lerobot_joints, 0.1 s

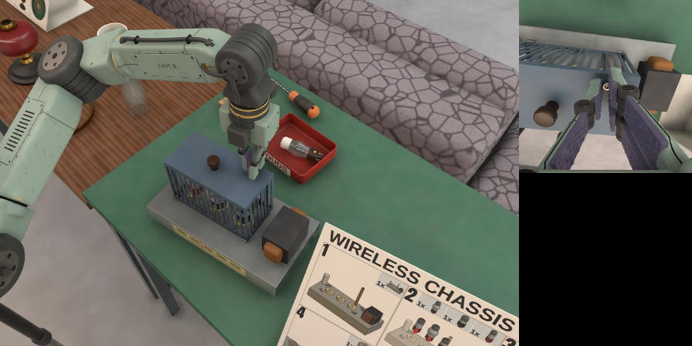R joints -38 109 70 92 -111 -108 90, 703 -99 197, 0 0 -100, 48 -88 0, 6. Torso joints 619. Base. Camera 452 -512 833, 32 49 -81, 83 -56 -2
{"j1.pos": -37.9, "j2.pos": 109.1, "j3.pos": 69.6, "j4.pos": 92.1, "j5.pos": -111.1, "j6.pos": -108.5, "j7.pos": 90.3, "grip.pos": 5, "t1.pos": 619.0, "forward.pos": 0.0, "left.pos": 0.0, "turn_left.pos": 0.0}

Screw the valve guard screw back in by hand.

{"j1.pos": -37.8, "j2.pos": 108.8, "j3.pos": 69.7, "j4.pos": 91.9, "j5.pos": -110.8, "j6.pos": -108.6, "j7.pos": 121.4, "grip.pos": 0, "t1.pos": 619.2, "forward.pos": 0.1, "left.pos": -0.1, "turn_left.pos": 0.0}
